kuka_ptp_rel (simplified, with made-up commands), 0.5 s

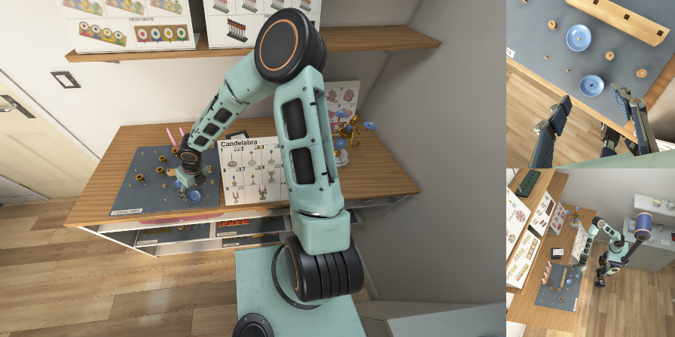R joints -1 43 46 118 -53 25 41, 379 336 86, 7 25 -97, 68 -72 -13, 76. Torso joints 437. Base. Head -7 53. Camera -6 127 715, 60 -7 -80, -11 -99 0

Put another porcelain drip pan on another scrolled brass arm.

PTP_REL {A1 -3.79, A2 2.14, A3 -4.63, A4 -0.69, A5 -3.05, A6 -3.09, A7 2.57}
